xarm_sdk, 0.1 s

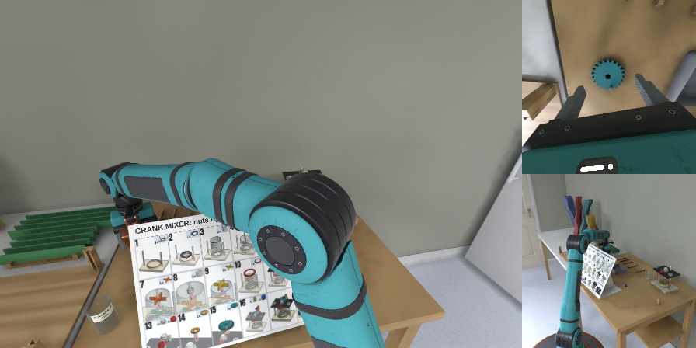R 472 676 856, 0 0 -100, 55 -84 0, 88. Base. Camera -66 252 1393, 88 6 -47, 7 -100 -1
arm.set_servo_cartesian([471.6, 676.0, 856.1, 180.0, 0.0, 33.1])
arm.set_gripper_position(680)
base.move(0.0, 0.0, 0.0)

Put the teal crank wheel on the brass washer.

arm.set_servo_cartesian([472.0, 677.9, 832.9, 179.9, 0.1, 36.7])
base.move(0.0, -0.1, 0.0)
